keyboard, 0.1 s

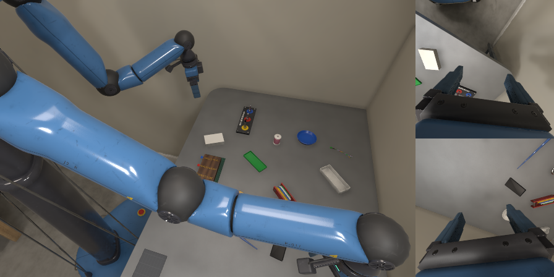R 233 616 130, 0 100 0, -31 0 95, 94. L -85 685 895, 11 99 5, -8 -4 100, 94. Base. Camera 834, -4 76 65, 100 5 0

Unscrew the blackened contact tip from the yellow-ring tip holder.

B 7 -9 3.3
